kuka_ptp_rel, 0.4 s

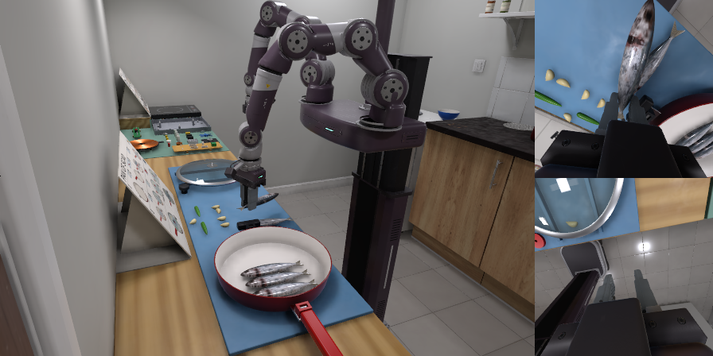R joints 60 21 37 107 0 16 -60, 218 -462 170, 0 1 -100, -1 -100 -1, 35. L joints -16 38 44 81 1 17 -142, 423 82 88, 1 -1 -100, -39 92 -1, 20. Torso joints 871. Base. Camera 730 982 577, -35 -85 -39, -93 37 2

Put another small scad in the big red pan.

R: PTP_REL {A1 0.11, A2 0.04, A3 0.00, A4 -0.03, A5 0.11, A6 -0.01, A7 -0.22}
L: PTP_REL {A1 8.05, A2 -2.72, A3 1.83, A4 3.70, A5 0.61, A6 -3.07, A7 32.26}
L: GRIP(10.7)
